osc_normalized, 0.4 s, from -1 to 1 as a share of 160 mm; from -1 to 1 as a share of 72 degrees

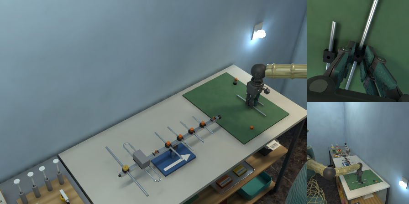R 668 -570 832, 0 0 -100, 21 98 0, 21. Base. Camera 51 966 2231, 50 -55 -67, -74 -67 0

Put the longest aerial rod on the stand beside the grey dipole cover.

[0.002, 0.013, 0.095, 0.000, 0.000, 0.000, 1.00, 0.000, 0.000, 0.000]
